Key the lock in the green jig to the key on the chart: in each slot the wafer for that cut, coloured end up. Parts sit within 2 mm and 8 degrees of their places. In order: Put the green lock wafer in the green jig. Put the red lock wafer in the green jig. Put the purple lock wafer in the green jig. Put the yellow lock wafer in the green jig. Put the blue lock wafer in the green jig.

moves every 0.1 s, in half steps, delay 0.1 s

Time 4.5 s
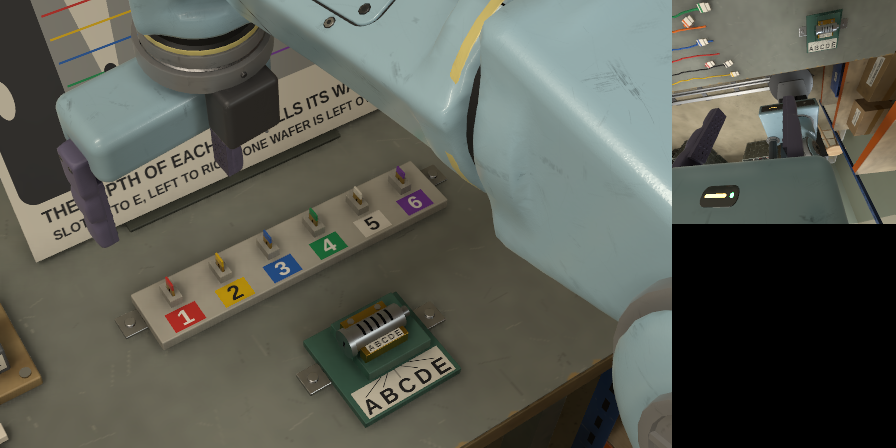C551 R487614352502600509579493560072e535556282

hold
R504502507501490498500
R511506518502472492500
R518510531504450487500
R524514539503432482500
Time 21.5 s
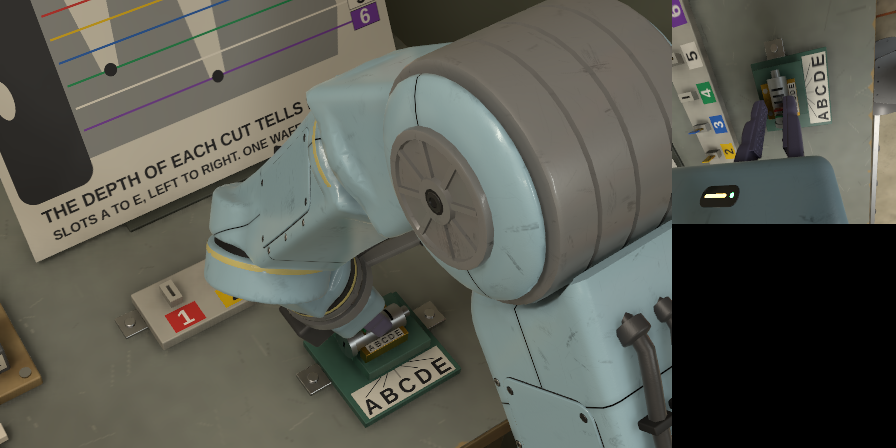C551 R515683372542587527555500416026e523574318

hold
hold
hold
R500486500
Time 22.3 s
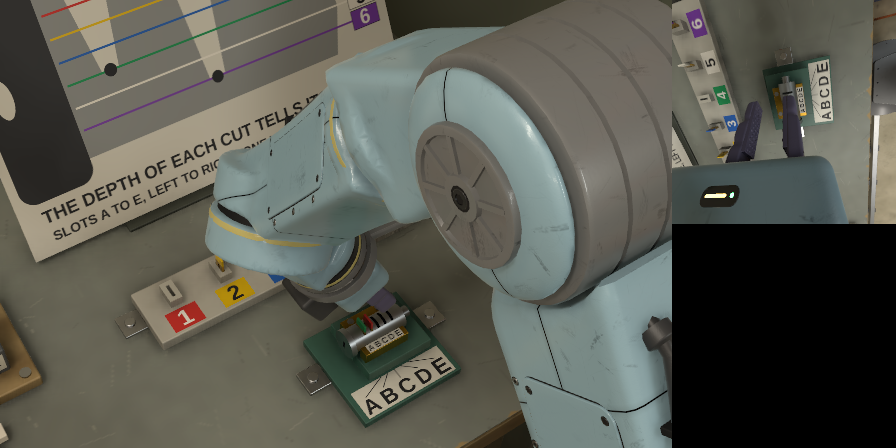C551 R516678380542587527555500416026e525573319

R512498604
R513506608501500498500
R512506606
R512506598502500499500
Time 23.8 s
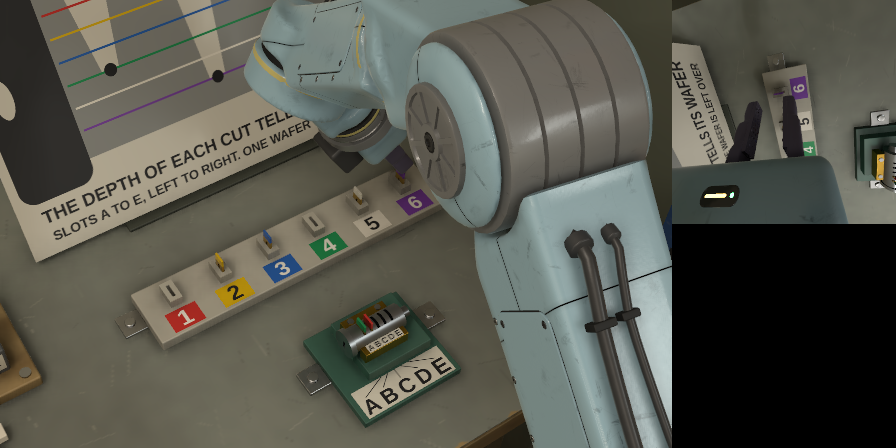C551 R521681416543586528555500416026e526590340

R514528510e507516517
R514530510e507518517
R510522507e505514512
R506512506e502508509
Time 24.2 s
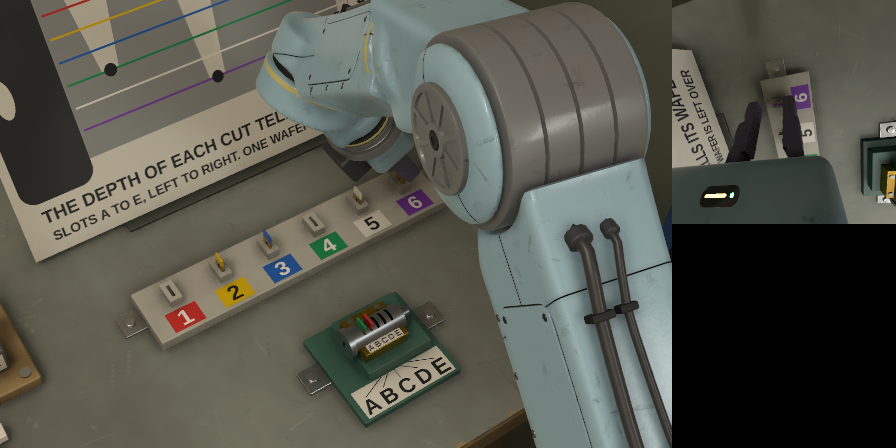C551 R523686418543586528555500416026e527594343

R503506505e500504506
R499502502
hold
R500500500501500498474
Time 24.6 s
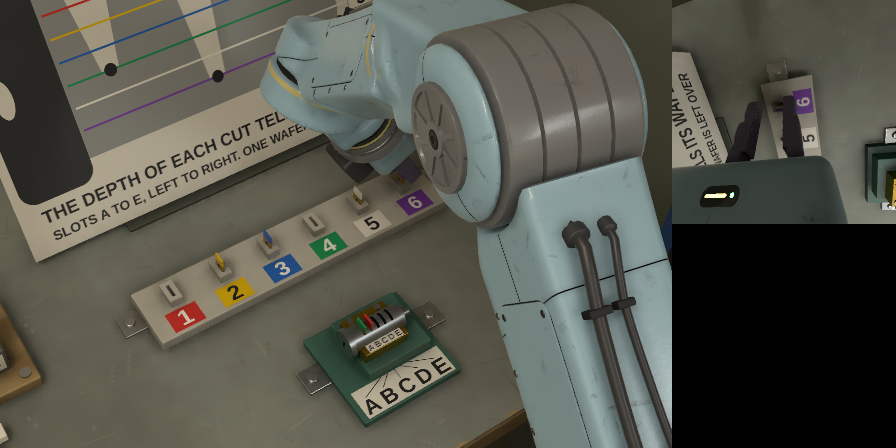C551 R524687419543586528555500416026e527594344

hold
hold
hold
hold
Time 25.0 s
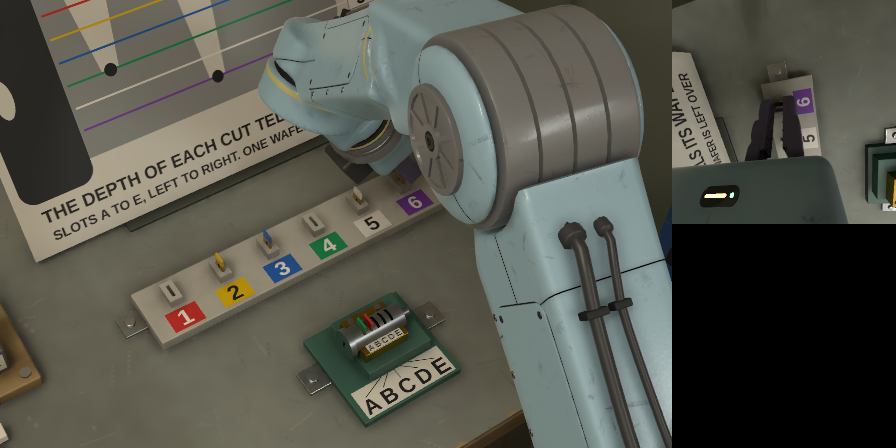C551 R524687419544585528555500416011e527594344

hold
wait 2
R500490500
R501478498
R499456491
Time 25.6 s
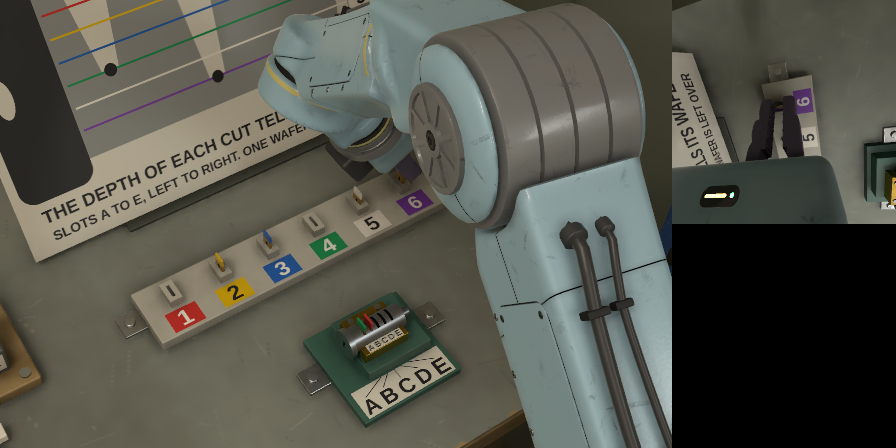C551 R524685419544585528555500416011e527593343

R496442478
R490450445
R486470414
R483486397
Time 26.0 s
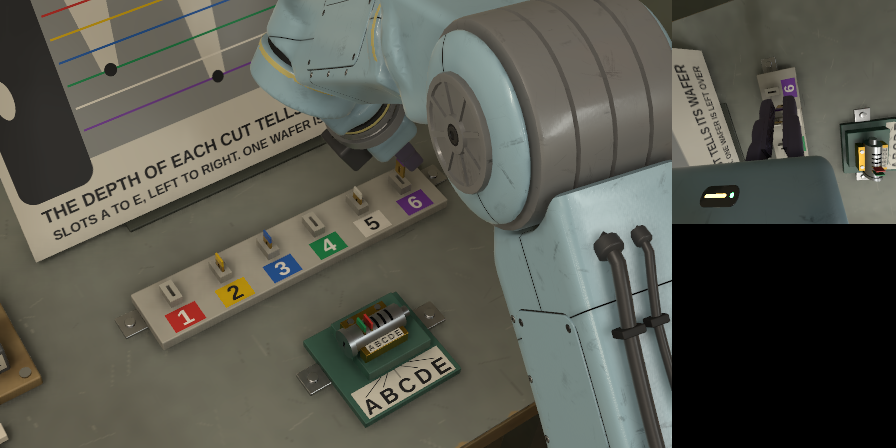C551 R522675407543585529555500416011e528583333

R483494392
R481500390
R482500394
R484506407
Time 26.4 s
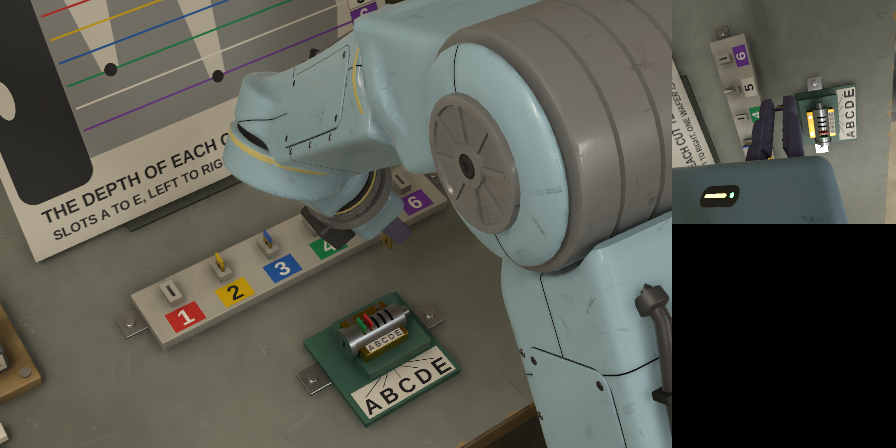C551 R518674384543585529555500416011e526573320

R488510423
R491516453
R496516484
hold
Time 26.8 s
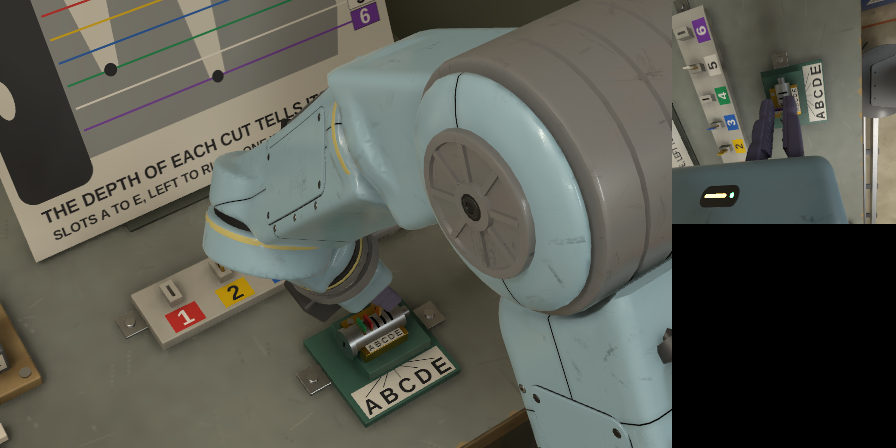C551 R516677373544585529555500416011e525571315

R500502500
hold
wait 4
R500506500
R500510500
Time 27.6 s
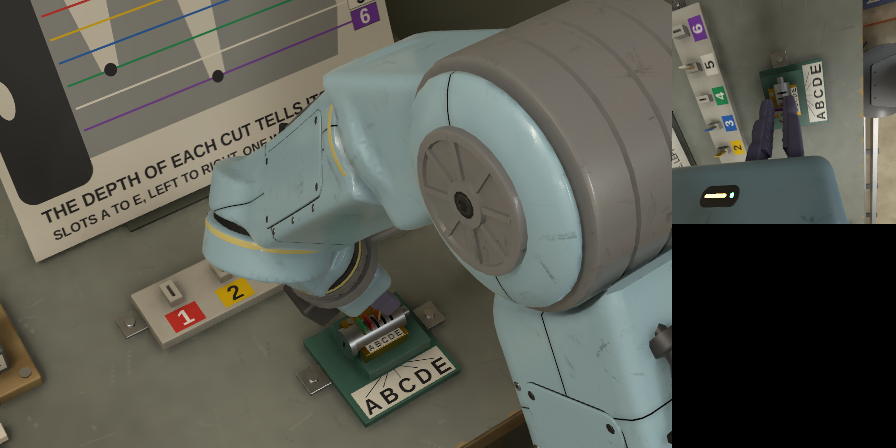C551 R516677373544585529555500416011e525571316

R500510500
R500508500
R500510500
R500510500
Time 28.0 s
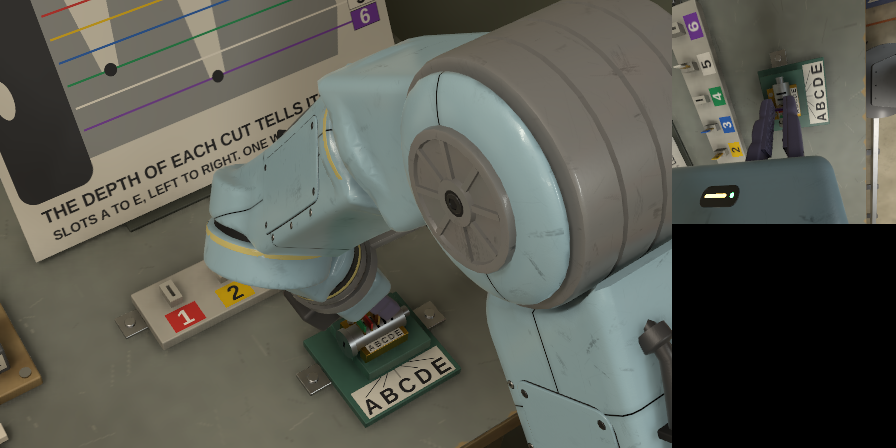C551 R516679373544585529555500416011e524572317

hold
hold
hold
R500506500
R500514500
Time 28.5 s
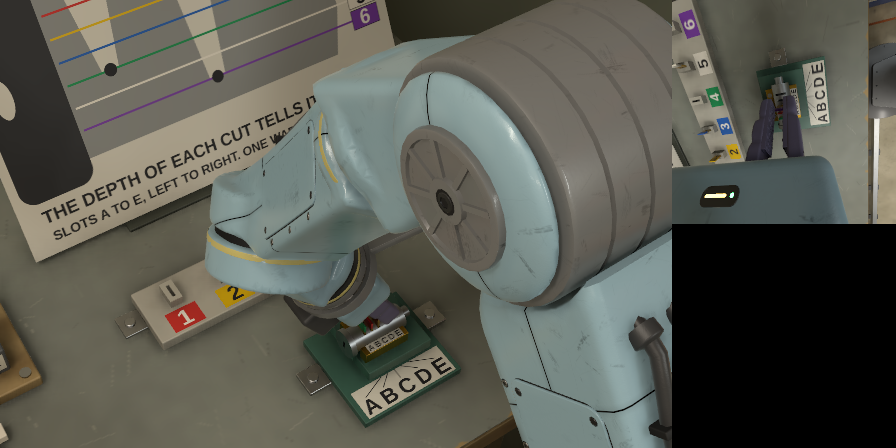C551 R516680373544585529555500416011e523573317

R500516500
R500512500
R500506500
R500502500500500500515
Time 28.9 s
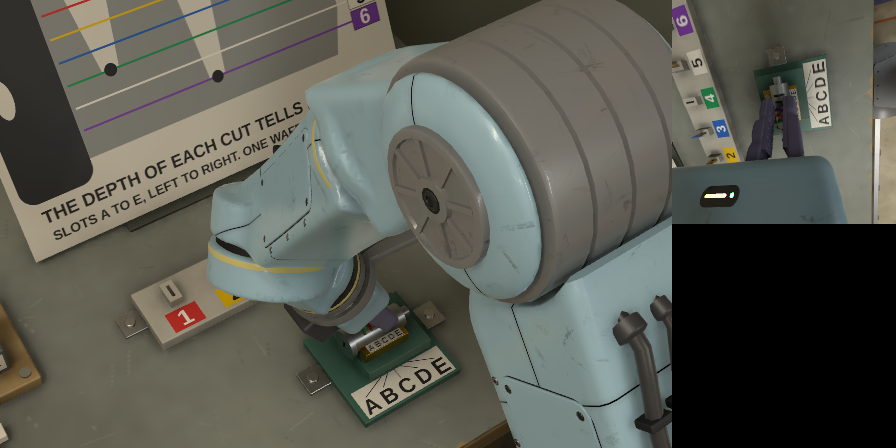C551 R516683373544585529555500416011e522574319

R501502498
hold
hold
hold
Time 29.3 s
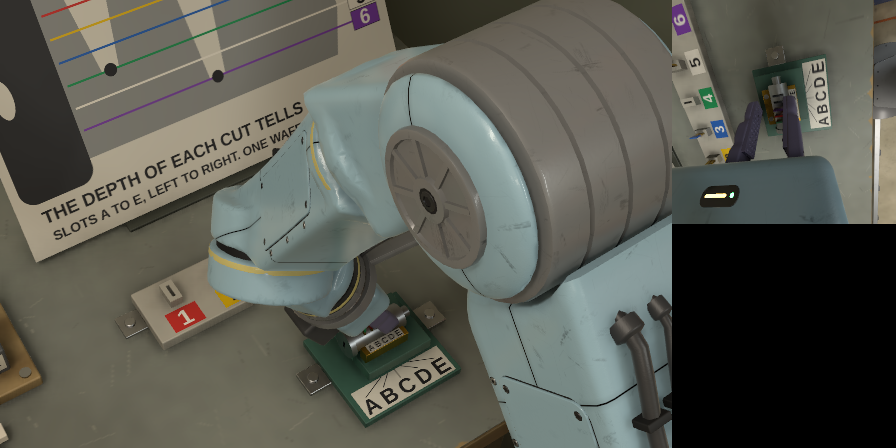C551 R516683373544585529555500416026e522574319

R500486500
R496472501
R472470510499500502500
R443476522
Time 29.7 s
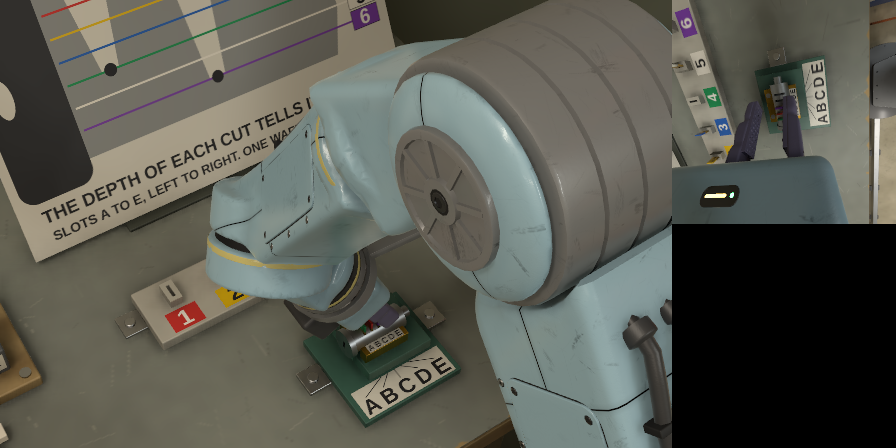C551 R515679373544585529555500416026e523572317

R419488534498500501500
R407500537
R403506537499498502500
R405504536
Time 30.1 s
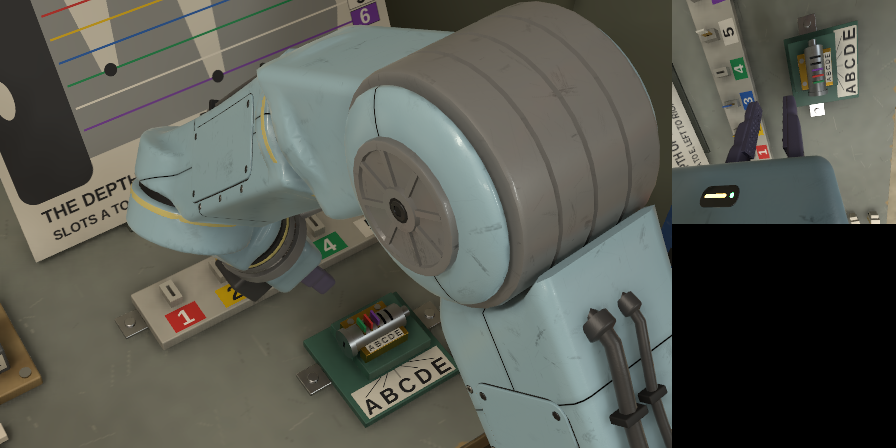C551 R498678381543586527555500416026e515580322

R412506534499500502500
R426510532
R453512523
R481512513
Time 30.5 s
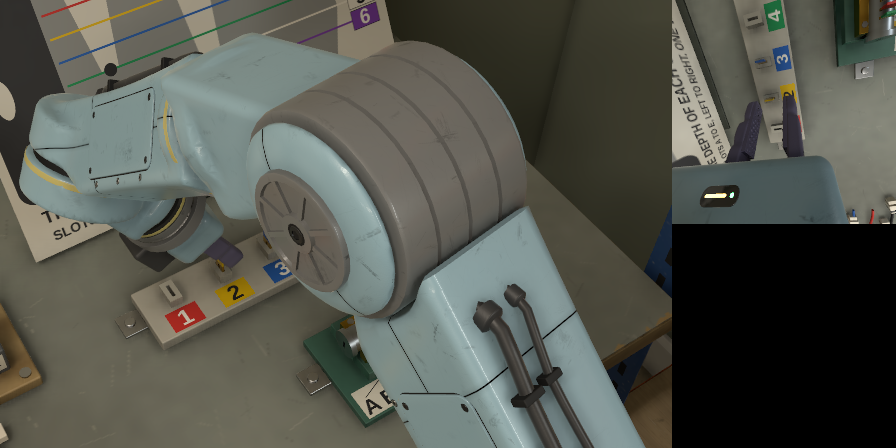C551 R480679388542587527555500416026e506589327

R498508506
R499502502
hold
hold
hold
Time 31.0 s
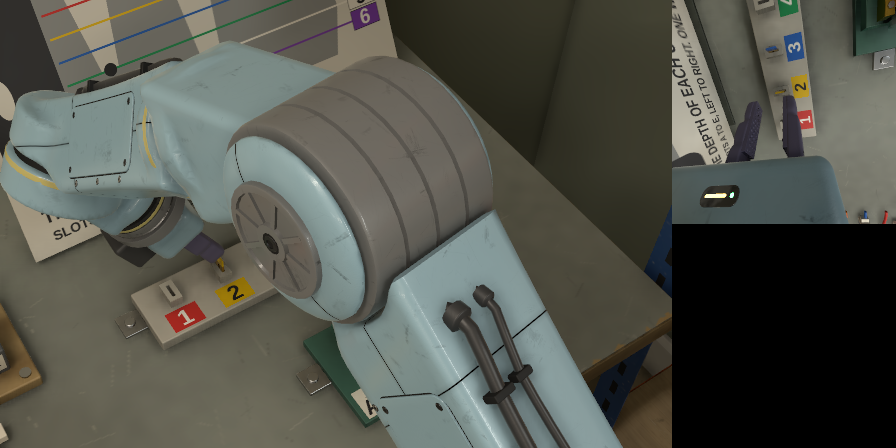C551 R479681389542587527555500416026e506590327

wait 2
R507514504
R516530509
R516532509
R513524506
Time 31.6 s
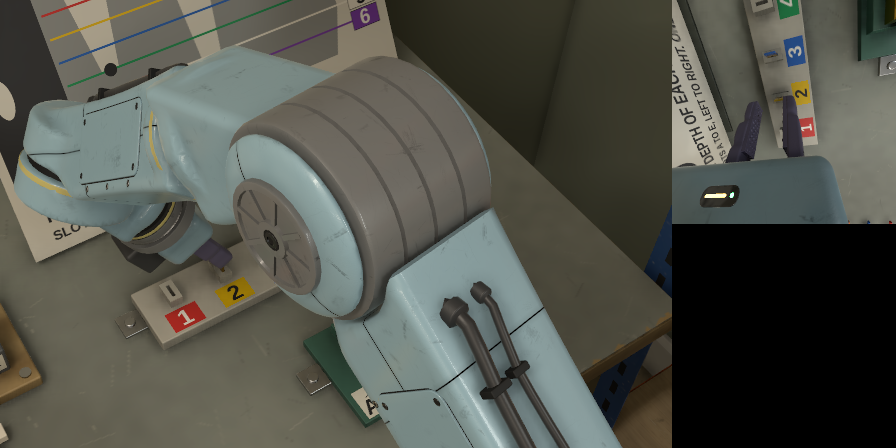C551 R481685390542587527555500416026e506592329

R505514504
R501506504
hold
hold
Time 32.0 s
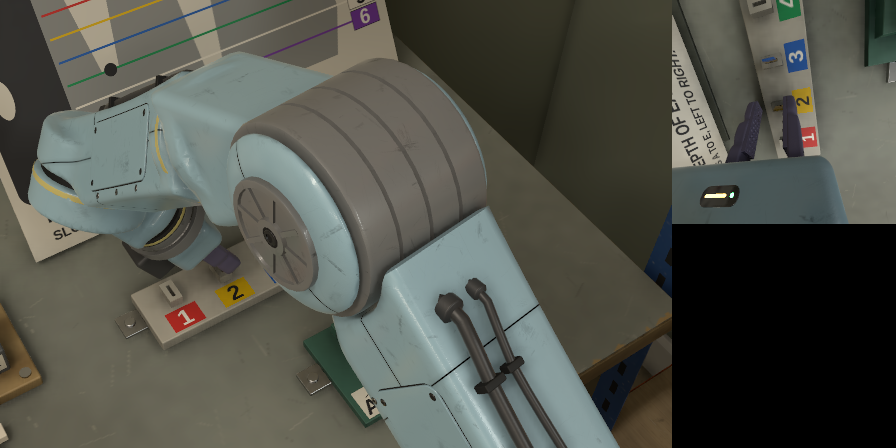C551 R482687391542587527555500416026e506593330

R500500500499500502474
hold
hold
hold
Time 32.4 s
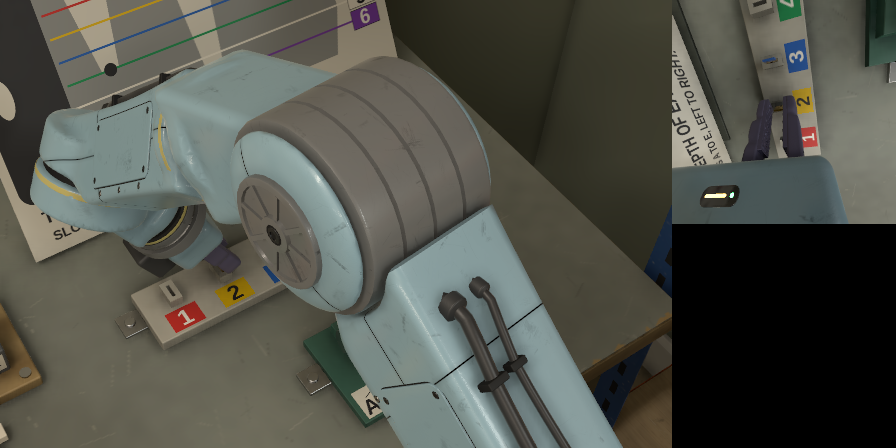C551 R482687391541587527555500416011e506593330

R500500500
hold
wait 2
R500492500
R500480500
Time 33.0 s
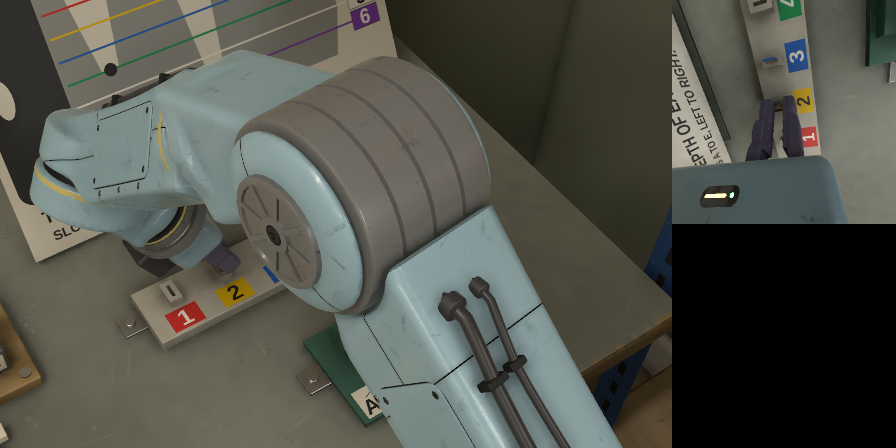C551 R482687391541587527555500416011e506592330

R502460499
R512448495
R539450481
R568464468e552446474
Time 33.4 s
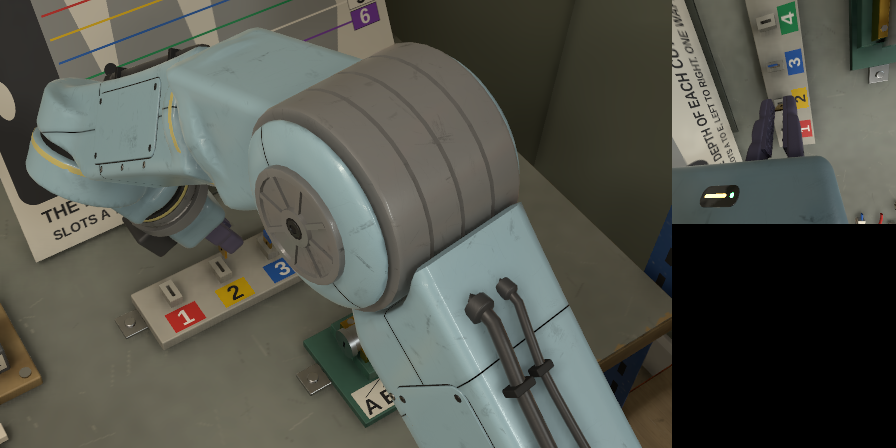C551 R486677389541587527555500416011e511585326

R585478461
R590492458
R591498456
R589500460
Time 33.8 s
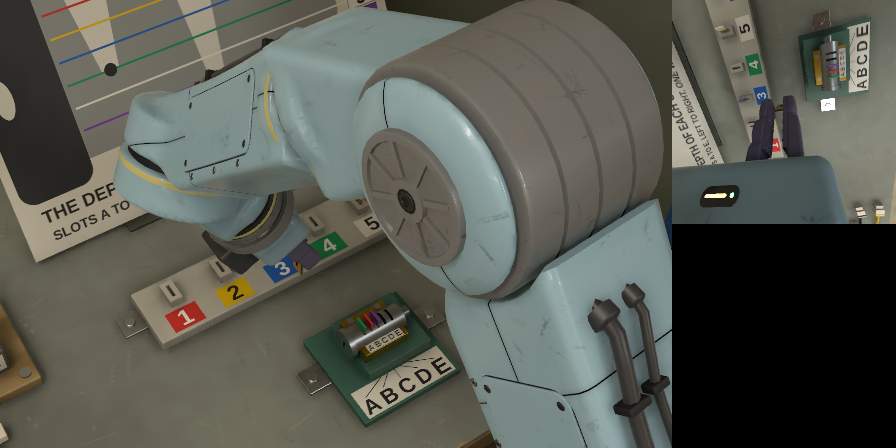C551 R505674380541587527555501416011e522574319

R578506465
R559512472
R532514485
R511512497
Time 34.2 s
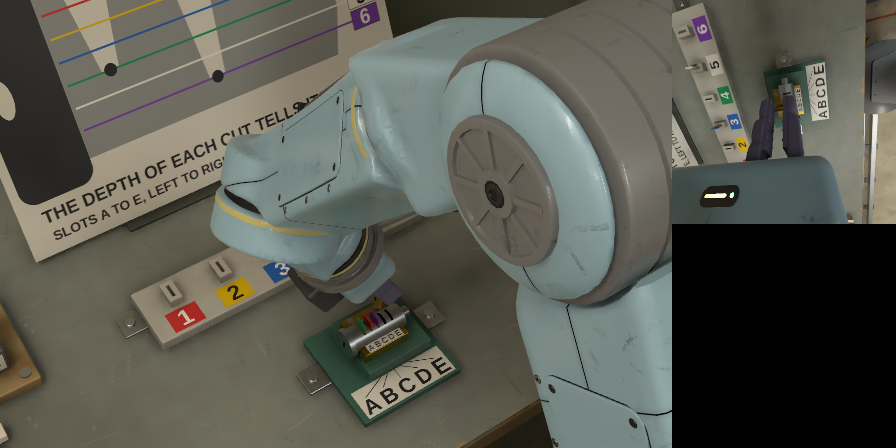C551 R518676374541587527555500416011e528570316

hold
R500502500
hold
hold
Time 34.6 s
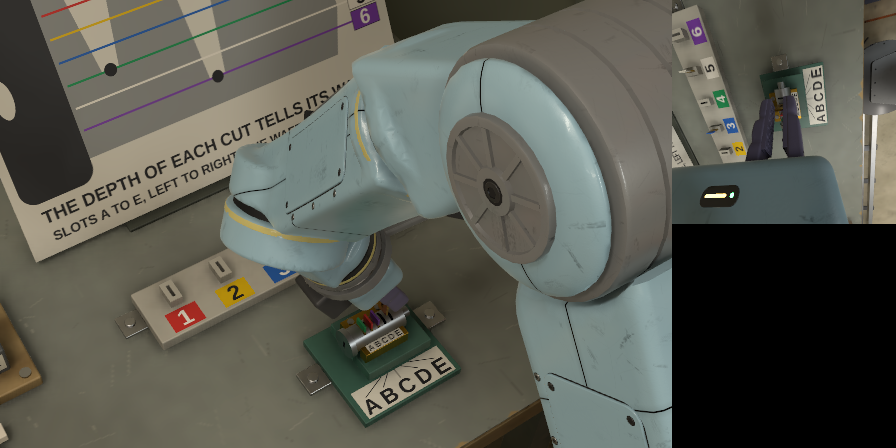C551 R518677374541587527555500416011e527571316

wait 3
R500506500
R500512500
R500512500
R500508500
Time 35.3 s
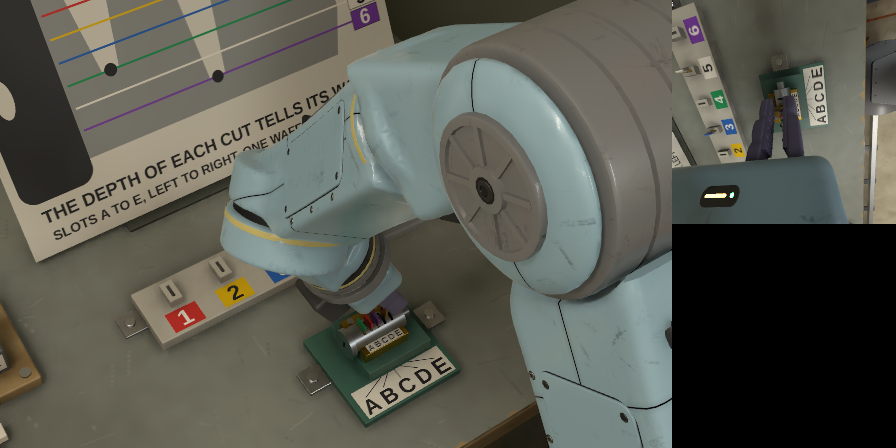C551 R518679374541587527555500416011e527571317

R500508500
R500508500
R500506500
hold
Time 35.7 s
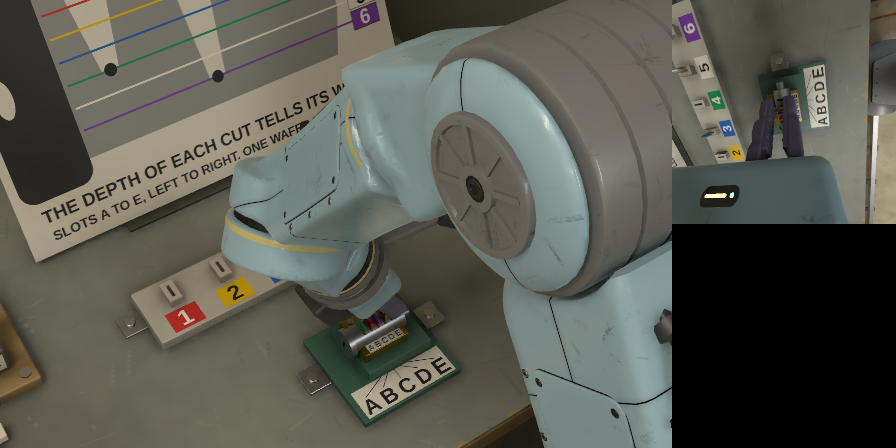C551 R518680374541587527555500416011e526572318

hold
hold
R500506500
R500514500
R500516500
